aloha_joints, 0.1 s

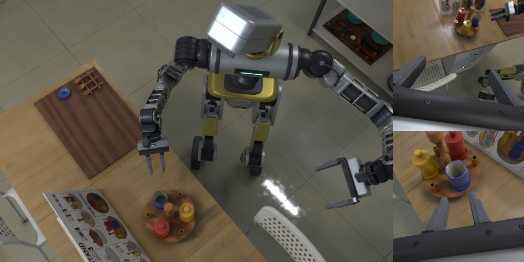R joints -20 15 23 132 -138 70 -21, 386 -303 140, 74 21 -64, 27 -96 -1, 35. L joints 59 60 -31 93 -66 89 -43, 467 248 380, 16 -75 -64, -97 -24 4, 110. Torso joints 432. Base. Camera 864 -127 1511, -43 -3 -90, -10 99 2
[1.028, 1.047, -0.536, 1.629, -1.149, 1.549, -0.746, 1.00, -0.348, 0.260, 0.402, 2.311, -2.412, 1.221, -0.366, 0.32, 0.432, 0.000, 0.000, 0.000]

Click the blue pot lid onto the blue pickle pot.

[1.028, 1.047, -0.536, 1.630, -1.150, 1.548, -0.746, 1.00, -0.485, 0.202, 0.566, 2.360, -2.390, 1.163, -0.351, 0.32, 0.432, 0.000, 0.000, 0.000]
